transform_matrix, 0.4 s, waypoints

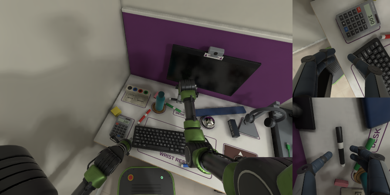R 620 -235 795, 0 0 -100, -98 19 0, 44, tips 0 -31 145, 12 29 146, -12 30 146. L 279 127 830, 27 15 -95, 65 -76 6, 30, tips 0 24 145, 12 -23 146, -12 -23 147. Base. Head 0 57. Camera 102 0 1599, 54 0 -84, 0 -100 0
right matrix: -0.193 -0.981 0.003 0.620 -0.981 0.193 -0.003 -0.235 0.002 -0.004 -1.000 0.795; gripper: 0.044; thumb: 0.000 -0.031 0.145; index: 0.012 0.029 0.146; middle: -0.012 0.030 0.146
left matrix: 0.714 0.647 0.267 0.279 0.631 -0.760 0.154 0.127 0.302 0.059 -0.951 0.830; gripper: 0.030; thumb: 0.000 0.024 0.145; index: 0.012 -0.023 0.146; middle: -0.012 -0.023 0.147
base: 0.000 0.000 0.000
head: 0.000 0.996

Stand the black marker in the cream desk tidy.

right matrix: -0.193 -0.981 0.003 0.621 -0.981 0.193 -0.003 -0.236 0.002 -0.004 -1.000 0.787; gripper: 0.038; thumb: 0.000 -0.027 0.145; index: 0.012 0.024 0.146; middle: -0.012 0.026 0.146
left matrix: 0.712 0.649 0.266 0.279 0.633 -0.758 0.155 0.127 0.303 0.058 -0.951 0.829; gripper: 0.031; thumb: 0.000 0.025 0.145
head: 0.001 0.996
